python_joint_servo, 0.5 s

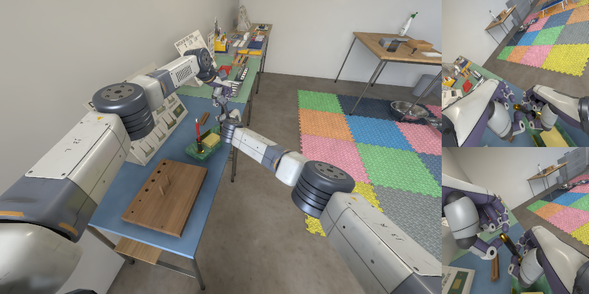R joints 70 -10 -83 38 2 -38 151, 799 154 896, 57 70 -44, 78 -63 0, 1, tips 18 35 106, 19 55 108, 7 45 62, -10 44 55, -23 42 50. L joints 92 12 -91 26 105 -58 -23, 796 149 953, -3 0 -100, -84 55 2, 11, tips 18 -28 106, 18 -65 108, 6 -43 68, -9 -40 60, -21 -39 54. Torso joints 635. Head 12 44. Camera 131 17 1350, 71 15 -69, 20 -98 0
right.servo_j([1.223, -0.176, -1.444, 0.670, 0.028, -0.672, 2.643])
right.gripper.move(0.001)
right.move_thumb(0.018, 0.035, 0.106)
right.move_index(0.019, 0.055, 0.108)
right.move_middle(0.007, 0.045, 0.062)
right.move_ring(-0.010, 0.044, 0.055)
right.move_little(-0.023, 0.042, 0.050)
left.servo_j([1.597, 0.212, -1.588, 0.455, 1.840, -1.007, -0.400])
left.gripper.move(0.011)
left.move_thumb(0.018, -0.028, 0.106)
left.move_index(0.018, -0.065, 0.108)
left.move_middle(0.006, -0.043, 0.068)
left.move_ring(-0.009, -0.040, 0.060)
left.move_little(-0.021, -0.039, 0.054)
torso.move(0.635)
head.move(0.206, 0.763)

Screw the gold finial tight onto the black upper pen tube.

right.servo_j([1.224, -0.175, -1.443, 0.672, 0.033, -0.673, 2.639])
right.gripper.move(0.000)
right.move_thumb(0.020, 0.048, 0.100)
right.move_index(0.022, 0.040, 0.098)
right.move_ring(-0.010, 0.044, 0.056)
right.move_little(-0.022, 0.042, 0.050)
left.servo_j([1.728, 0.229, -1.944, 0.752, 1.524, -0.958, 0.723])
left.gripper.move(0.008)
left.move_thumb(0.018, -0.030, 0.106)
left.move_index(0.018, -0.064, 0.108)
left.move_middle(0.006, -0.043, 0.073)
left.move_ring(-0.009, -0.040, 0.065)
left.move_little(-0.021, -0.039, 0.060)
